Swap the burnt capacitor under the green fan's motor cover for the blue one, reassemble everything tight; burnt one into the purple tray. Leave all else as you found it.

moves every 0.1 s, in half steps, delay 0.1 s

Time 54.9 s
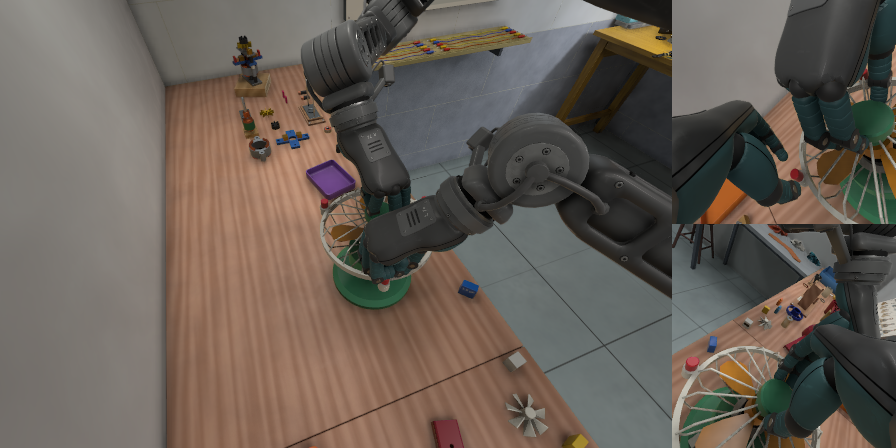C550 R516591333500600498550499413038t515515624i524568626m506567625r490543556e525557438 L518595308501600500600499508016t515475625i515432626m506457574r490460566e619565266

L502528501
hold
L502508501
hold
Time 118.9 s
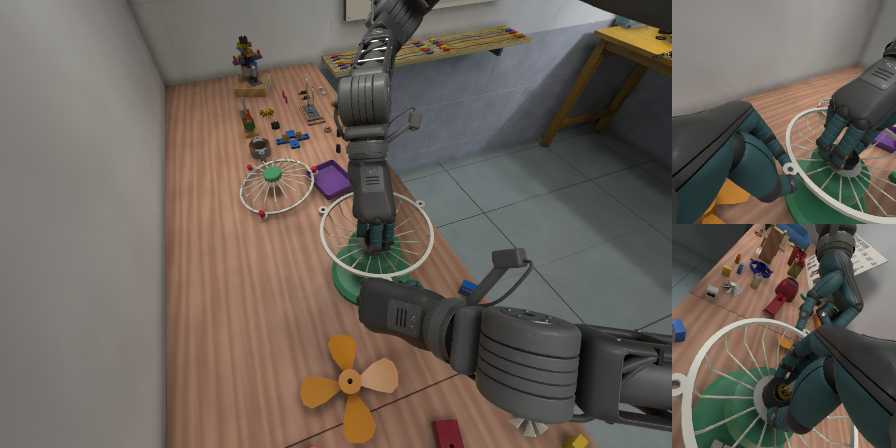C550 R515608335499600500527500404032t515522624i524570626m506570625r490542558e524555443 L518605308508577564599499489005t516468624i516441626m507455563r490457556e627564263

R500500500501384498500
R500500500501380498500
R500500500500380500500
R499500502500380500500
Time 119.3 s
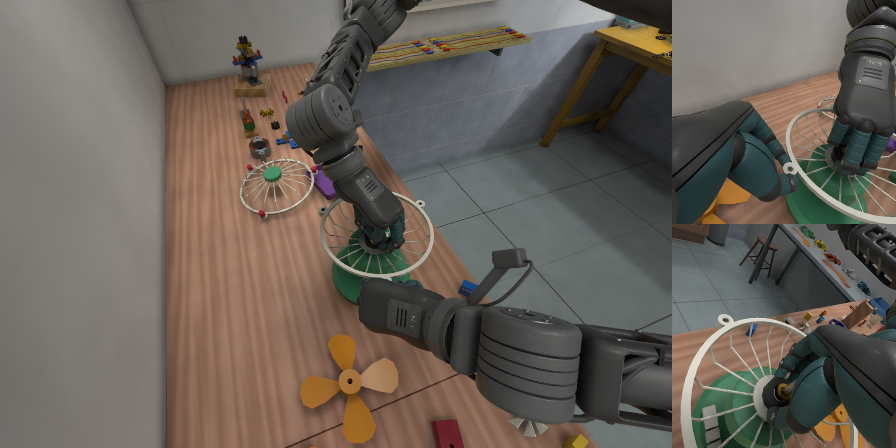C550 R515609335499600500584501445032t515522624i524570626m506570625r490542556e517551430 L518605308508577564599499489005t516468624i516441626m507456563r490457556e627564263

R499500502500380500500
R500500500500382500500t501517496i499491497m501492497r500501500
R500500500502382501500t501519495i499490497m501491497e485448407
R499500502502402501500t501517497i499491498m500492498e481444427
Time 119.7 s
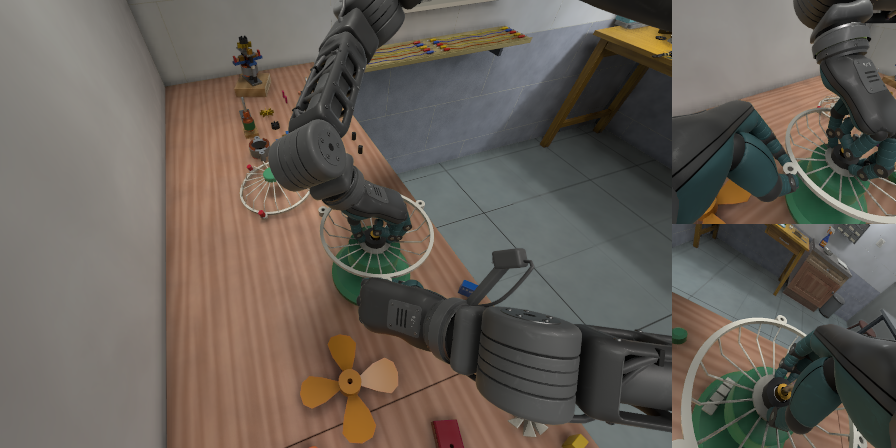C550 R516608334500600499596500526032t515522624i524570626m506570625r490543556e513544408 L518605308508577564599499489004t516468624i516441626m507456563r490457556e627564263

R499500502500446500500t501515497i499492499m500494499
R499500502500484500500t501517496i498491498m500492498
Rt501515497i498491498m500492498
Rt501517496m500492497
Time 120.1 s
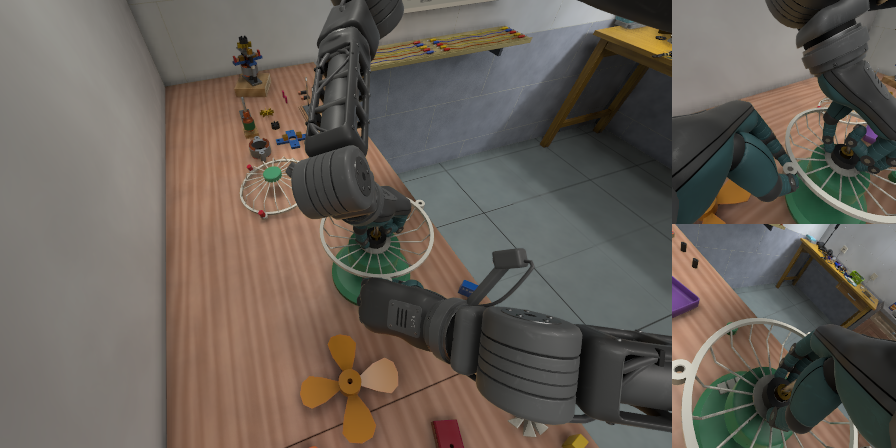C550 R516608334500600500575500566033t515522624i524570626m506570626r490543556e511537399 L518605308508577564599499489004t516468624i516441626m507456563r490457556e627564263

R499502502500502500500t501509498i500495499m500495499
R499502502500504500500t500501500i500499500m500499500
R499500502500514500500t500498500i500502500m500502500
R499496502500532500500t500496500i500504500m500504500
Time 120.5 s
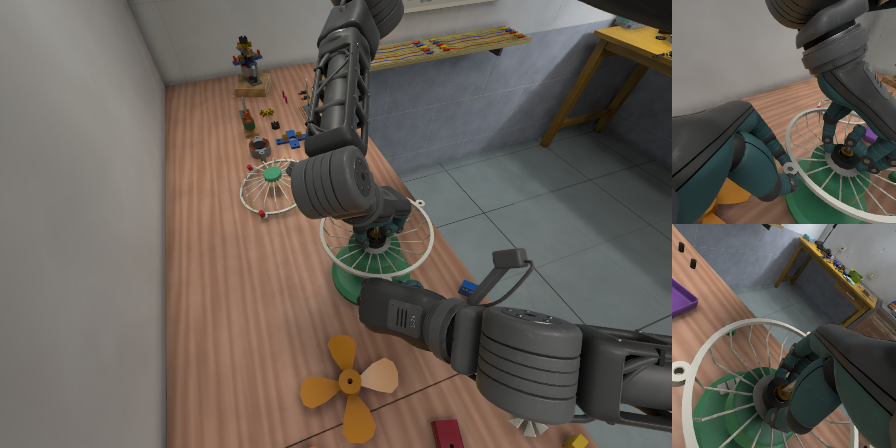C550 R516608334500600500577500564035t514521624i524570626m506570626r490543556e511537399 L519605308508577564599499489004t516468624i516441626m507456563r490457556e627564263

R500494500500558500500t501495500i500507500m500506500r500499502
R500496500499588502500i500505500r500499505e495518567
R500500500500610500500t501499500r500499505
R499500502500618500500r500499505
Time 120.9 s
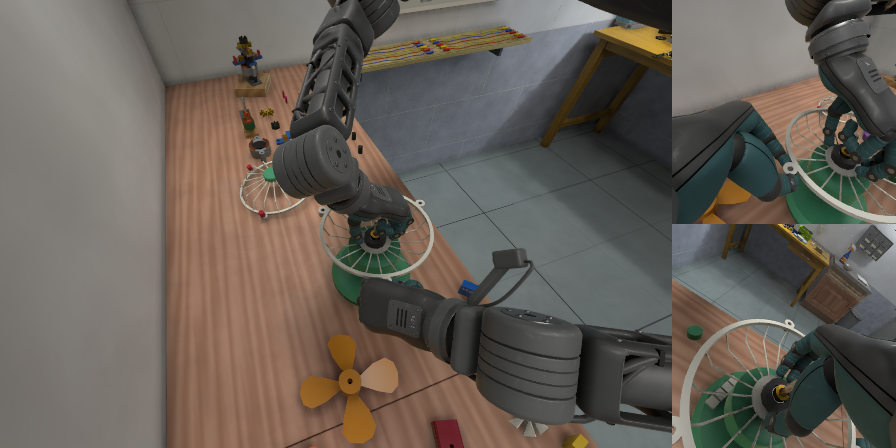C550 R516608334499600500599501511046t515516624i524577626m506577626r490542560e510541412 L518605308508576564599499489004t516468624i516441626m507456563r490457556e627564263

R501500503498620499500t500501500r500499505
R502500501497620501500r500498504e519522616 Lt501492498
R499500502498618499500r500499503
R500498500498616499500 Lt501491497i501509497
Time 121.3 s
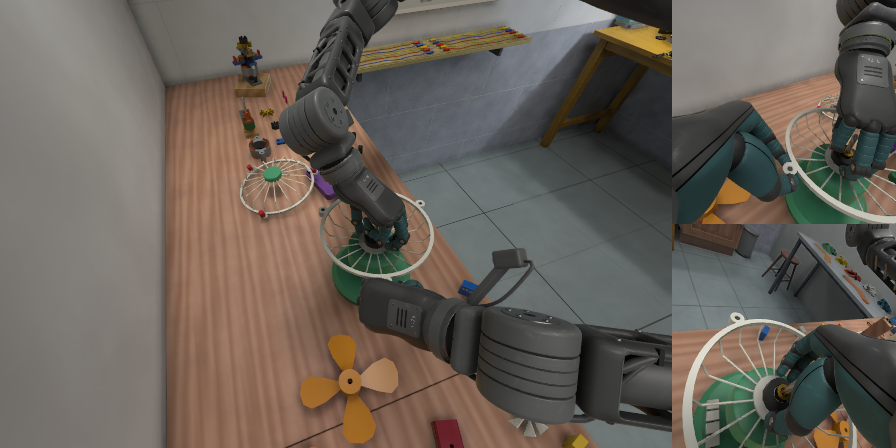C550 R515608335499600501581501441045t515517624i524577626m506577626r490540565e513546429 L518605308508576564599499489004t515468624i516441626m507456563r490457556e627564263

R503500499498612499500e552536579
R503498499497606501500 Lt501492498i501508498
R503500499499602502500e564546542 Lt502492498
R501498498499602502500
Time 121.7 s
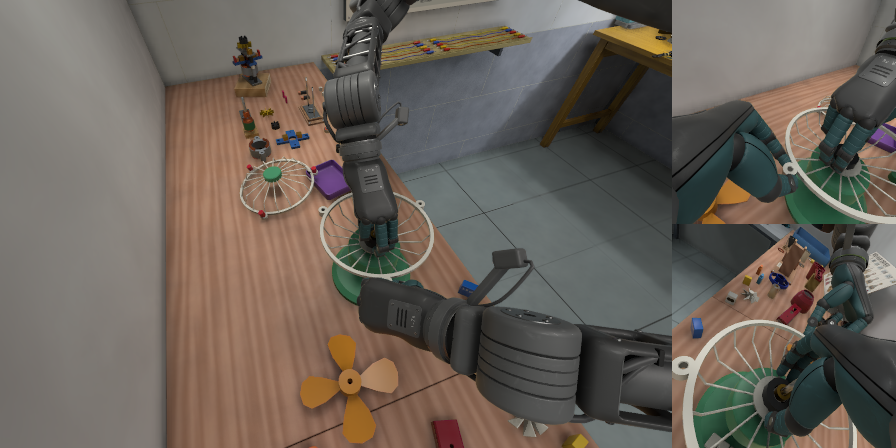C550 R515607335500600501507501400045t515517624i524577626m506577626r490540566e524553447 L519605308508576564599499489005t515468624i516441626m507456563r490457556e627564263

R501500498499606502500 Lt502491498
R501500498499610502500
R501500498499616502500
R499500497501620503500 Li501508497
